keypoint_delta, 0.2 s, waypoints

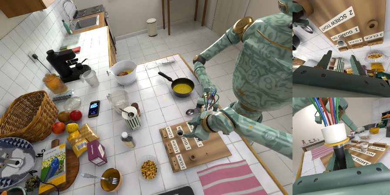R 216 661 383, -38 1 -93, -93 0 38, 23. L 107 603 298, -48 83 29, -49 3 -87, 58. Base. Camera 736, -12 75 65, 99 16 0

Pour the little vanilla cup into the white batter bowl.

R500500500479500508521500491 L495535492491490524510495512 B500500500
